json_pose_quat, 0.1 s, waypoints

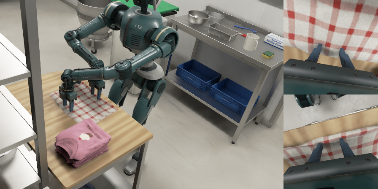R 348 -1 818, 1 0 -100, 1 100 0, 52. L 546 3 819, -1 -1 -100, 0 100 -1, 54. Base. Camera 1255 1126 1892, -62 -52 -58, -71 69 14
{"right": {"position": [0.348, -0.001, 0.818], "rotation": [0.004, 0.005, 1.000, 0.001], "gripper": 0.052}, "left": {"position": [0.546, 0.003, 0.819], "rotation": [0.004, -0.001, -1.000, 0.005], "gripper": 0.054}, "base": [0.000, 0.000, 0.000]}

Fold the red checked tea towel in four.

{"right": {"position": [0.349, 0.000, 0.811], "rotation": [0.004, 0.003, 1.000, 0.001]}, "left": {"position": [0.545, 0.003, 0.812], "rotation": [0.003, 0.001, -1.000, 0.002]}}
